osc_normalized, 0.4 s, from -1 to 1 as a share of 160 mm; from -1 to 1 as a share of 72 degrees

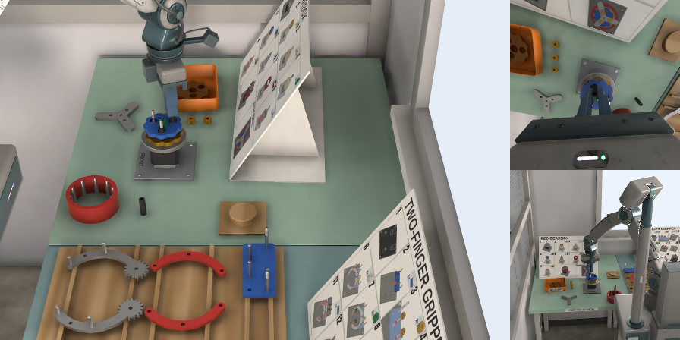R 448 339 126, 1 0 -100, 33 -94 0, 11. Base. Camera 631 -1023 1104, -1 77 -64, 100 1 0

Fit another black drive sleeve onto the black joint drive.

[0.003, 0.004, -0.054, 0.000, 0.000, 0.000, 0.85, 0.000, 0.000, 0.000]
